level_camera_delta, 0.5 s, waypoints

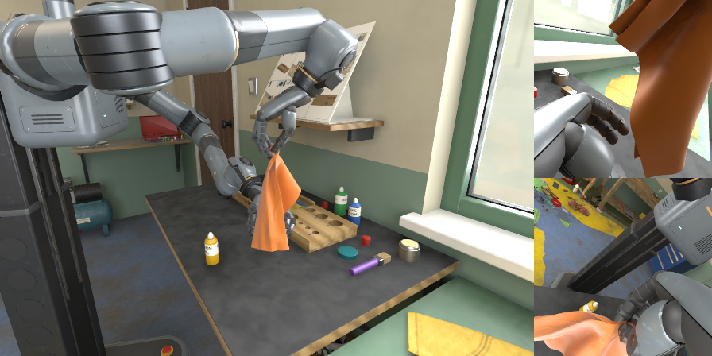R 20 122 596, 2 98 18, -99 0 11, 0, tips 15 53 117, 25 61 124, 6 65 124, -14 59 121. L -1 319 617, -12 59 -80, -99 1 15, 57, tips 17 -10 124, 27 -83 124, 6 -83 125, -16 -84 121. Camera 417, 0 29 96, 100 1 0

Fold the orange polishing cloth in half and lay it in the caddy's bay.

R500500500t507520487i498479491m500490496r500500500 L494500463500500500501t500500500i500500500m500500500r500500500
